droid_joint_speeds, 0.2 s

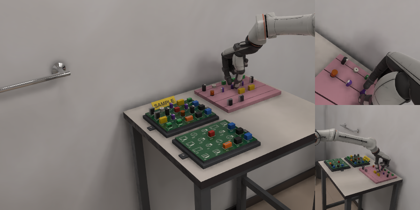R joints 9 46 58 0 44 -27, 889 -76 43, 5 1 -100, 100 2 5, 4, tips 21 48 177, 22 85 178, 9 62 106, -14 57 94, -30 56 84. Torso joints 348. Base. Camera -234 803 654, 81 -39 -44, -46 -88 -8

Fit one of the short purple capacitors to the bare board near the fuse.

[0.00, 0.02, 0.00, 0.01, -0.03, 0.00, 0.97, 0.000, 0.000, 0.000, 0.000, 0.000, 0.000, 0.000, 0.000, 0.000, 0.000, 0.000, 0.000, 0.000, 0.000, 0.000, 0.000, 0.000, 0.000, 0.00]
